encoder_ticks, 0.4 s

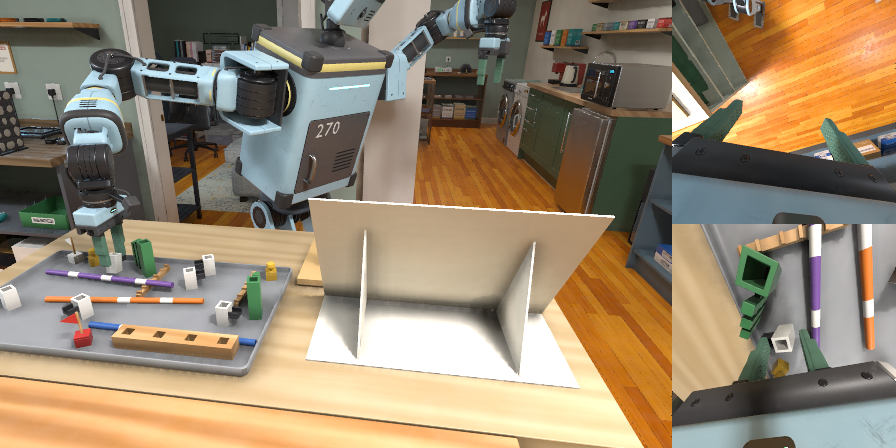R joints 95 138 -107 110 91 -63 116, 34 -654 905, -1 1 -100, 56 -83 -1, 42. L joints 20 119 18 109 124 -98 25, 346 433 1229, 0 0 -100, 0 100 0, 110. Torso joints 470. Base. Camera 943 -937 1339, -62 68 -40, 74 68 1
3125,3616,831,3296,3087,1331,3367,42,2274,3406,2256,3285,3464,939,2338,110,470,0,0,2048

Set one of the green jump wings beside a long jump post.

3129,3616,820,3300,3071,1349,3376,2,2277,3404,2255,3285,3464,937,2337,110,469,0,0,2048
